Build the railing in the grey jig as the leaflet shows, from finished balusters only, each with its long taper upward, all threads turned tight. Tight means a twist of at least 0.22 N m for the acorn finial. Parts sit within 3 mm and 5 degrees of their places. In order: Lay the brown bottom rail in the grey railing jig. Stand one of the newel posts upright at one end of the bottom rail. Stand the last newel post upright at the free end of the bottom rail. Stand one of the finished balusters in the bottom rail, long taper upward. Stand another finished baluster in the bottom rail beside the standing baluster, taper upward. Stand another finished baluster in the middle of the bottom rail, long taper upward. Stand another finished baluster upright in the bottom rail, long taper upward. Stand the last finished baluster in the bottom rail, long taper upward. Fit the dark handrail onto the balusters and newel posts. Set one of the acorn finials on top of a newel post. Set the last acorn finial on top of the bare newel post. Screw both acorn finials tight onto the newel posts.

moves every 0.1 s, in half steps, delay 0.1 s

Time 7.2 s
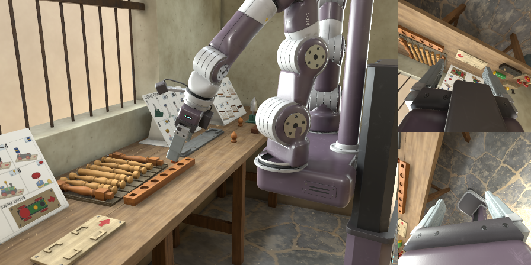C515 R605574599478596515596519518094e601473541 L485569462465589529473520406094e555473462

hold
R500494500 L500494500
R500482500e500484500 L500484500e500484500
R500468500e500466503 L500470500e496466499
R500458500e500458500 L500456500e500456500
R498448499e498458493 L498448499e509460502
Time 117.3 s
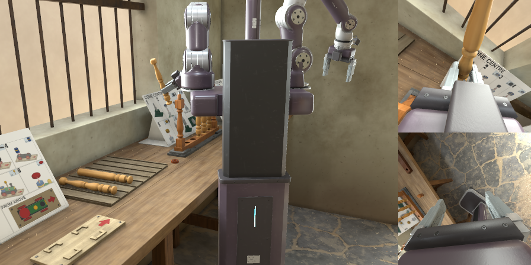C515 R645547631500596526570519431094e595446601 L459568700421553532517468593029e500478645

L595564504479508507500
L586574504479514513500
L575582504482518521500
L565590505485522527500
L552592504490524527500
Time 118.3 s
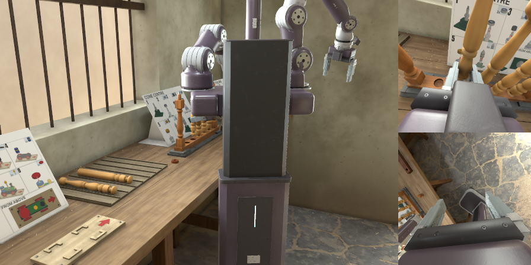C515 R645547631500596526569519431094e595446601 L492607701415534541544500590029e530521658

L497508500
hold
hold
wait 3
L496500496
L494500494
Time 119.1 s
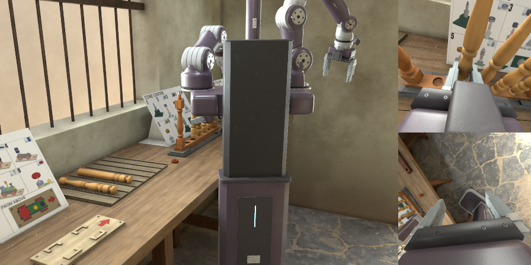C515 R645547631500597526569519431094e595446601 L492609702416534542545500589029e530524658

hold
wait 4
L499500496
L499502496
L497506494
L497508494
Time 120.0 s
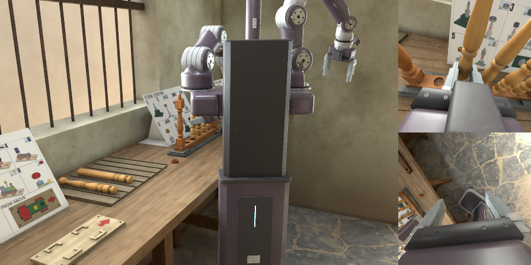C515 R645547631500597526569519431094e595446601 L491609701416534542545500589029e530524658

L499508496
L499510499
L499512499
L497514497
L497512497
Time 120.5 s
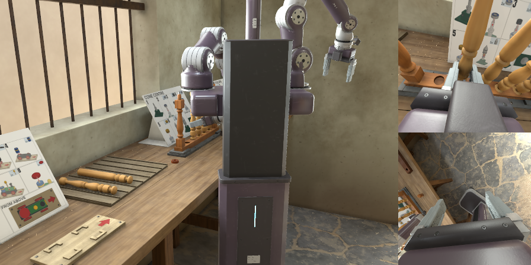C515 R645547631500596526569519431094e595446601 L491612700416534542545500589029e530527658

L499508499
L499504499
hold
hold
hold
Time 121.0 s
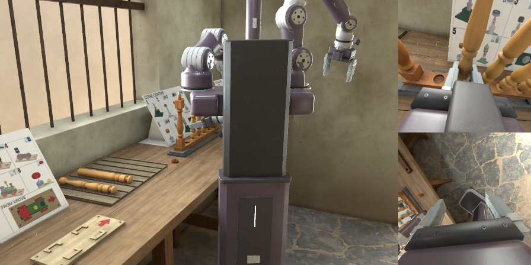C515 R645547631500596526569519431094e595446601 L491614700416534542545500589029e530529658

L499502499500500497518
hold
hold
hold
L503498497
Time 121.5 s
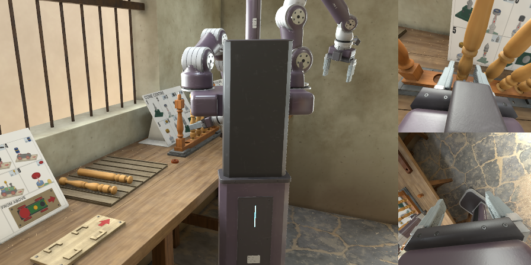C515 R645547631500597526569519431094e595446601 L491615700416535542545499589047e530529658

L508496494
L520488489
L532480481
L539462480501502499500
L538438481504504496500
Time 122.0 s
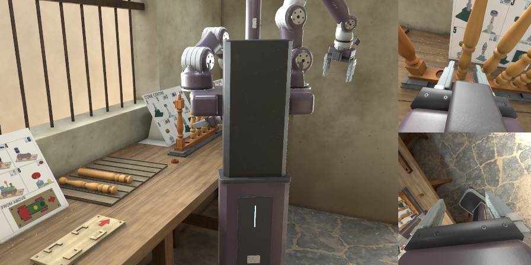C515 R645547631500597526569519431094e595446601 L497612697417535543545499589047e534527656

L528414486507506493500
L515396490510508490500
L500386492514510486500
L483382494517510483500
L466390497517510480500e433388445
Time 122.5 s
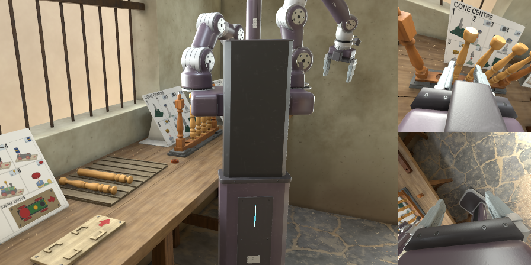C515 R645547631500597526569519431094e595446601 L502585694425539553552486584047e535501648

Re500500500 L450398499517512474500e418392438
L435410500517512469500e405402434
Re500498500 L424428501515512467500e402416437
Re500502500 L412448495510510465500e408426446
Re497504500 L402472485503506463500e415436458
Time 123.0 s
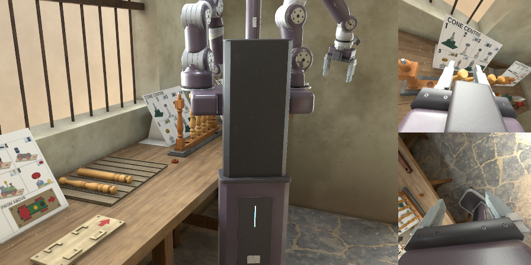C515 R645547631499596526569519431094e595446601 L486561695445549568554458574047e512472631

L398494470493502468500
L398512456483498472500
L406526447477496475500
L419536443474498475500
L419542431469494478500
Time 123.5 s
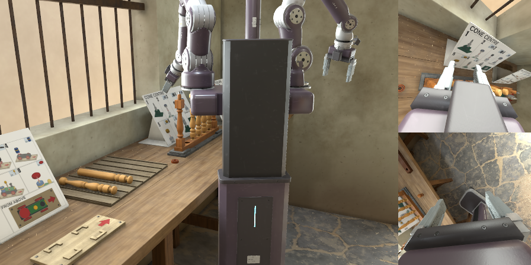C515 R645547631500596526570519431094e595446601 L459563684463571560541454579047e492462618

L407544414463488483500
L405548403462486488500
L409550393462486488500
L419550389462488485500
L426548385463492480500
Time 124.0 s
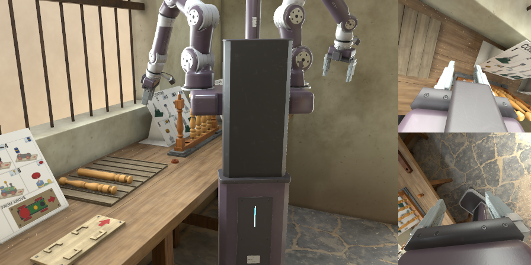C515 R645547631500596526570519431094e595446601 L436576659471591528525479594047e480463617

L434548385470494476500
L445550387473494473500
L455550391477498475500
L460550396481500473500
L464552400486502475500
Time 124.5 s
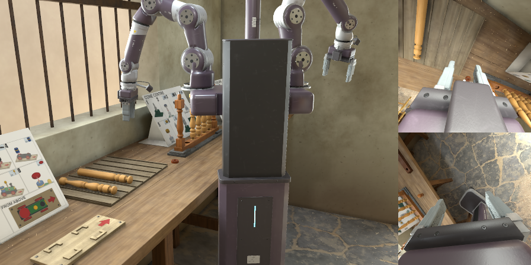C515 R645547631500596526570519431094e595446601 L421590628495600504519498598047e458471615

L465552398489504477500
L464550397491506480500
L464550397494508483500
L467548397498510487500
L467546394499512490500
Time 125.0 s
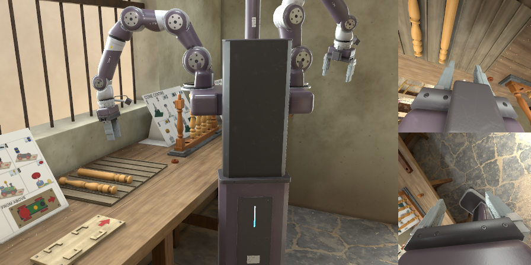C515 R644547631500596526570519431094e595446601 L411603599517599496523500597047e439486602

L469546391497512494500
L472544388499514499500
L478542391499514499500
L484542400497512500500
L488542418497512503500
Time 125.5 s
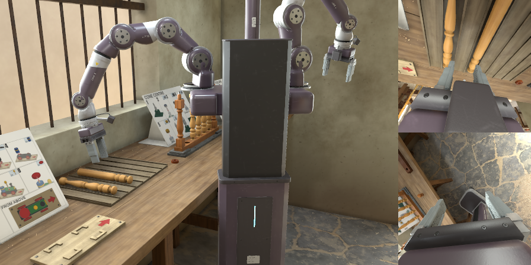C515 R644547630500596526570519431094e595446601 L404615568522597494533498594047e431501583

L493540445497510503500
L496536470
Re500502500 L496526493e479514490
L497516503
hold
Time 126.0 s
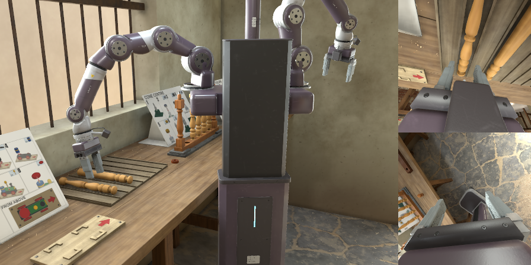C515 R644547630500596526570519431094e595446601 L403624557521597492538499593047e428511574

hold
hold
hold
hold
hold
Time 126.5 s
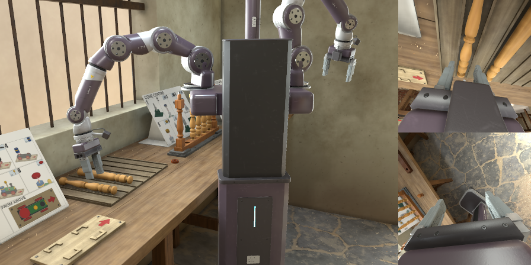C515 R645547630500596526570519431094e595446601 L402625557521597492538500592047e427511574

L503498506
hold
L504498504
hold
hold
hold
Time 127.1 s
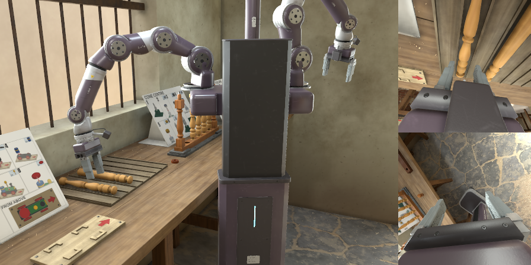C515 R644547630500596526570519431094e595446601 L403625557521597492538500592047e427511574

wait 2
L500504500
L501514499
L501524499
L500534500
L500540500
L500540500
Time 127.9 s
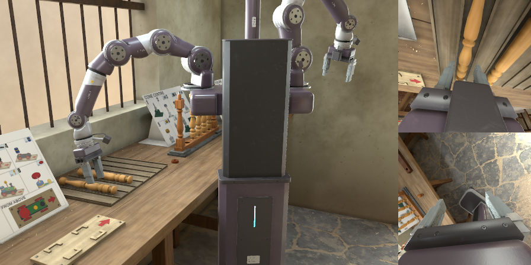C515 R644547630500596526570519431094e595446601 L402630557521597492538500593047e426516574

L501528501499502501500
L501514501
L503506503
L501502501500500500460
L501502501500500500460
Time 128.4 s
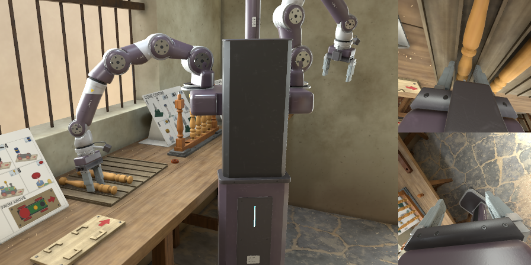C515 R645547631500596526570519431094e595446601 L402637557521597491539500592047e426523574

L501502501500500500461
L503502503
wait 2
L503494503
L503484506
L502468513501498501500
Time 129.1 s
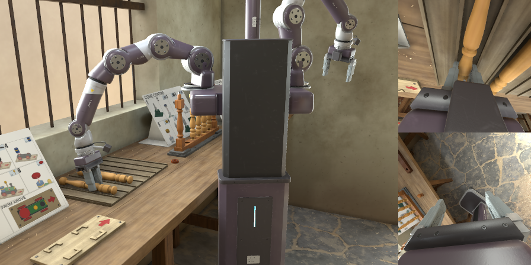C515 R645547630500596526570519431094e595446601 L402637557521597491539500592029e426522574

L504458524501496504500
L507448549503494508500
L512446573504490513500
L518444599507488516500
L524446613510486518500
